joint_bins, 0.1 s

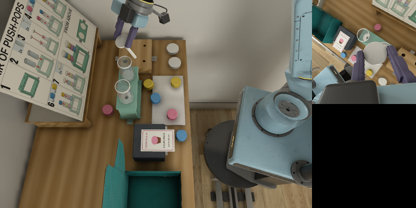R joints 30 22 34 88 7 72 -88, 593 64 333, 22 58 -78, 87 -49 -12, 39. Torso joints 522. Base. Camera 393 413 813, 14 -37 -92, -96 -30 -2

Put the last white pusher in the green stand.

133 126 136 139 151 111 116 117 128 128 128 128
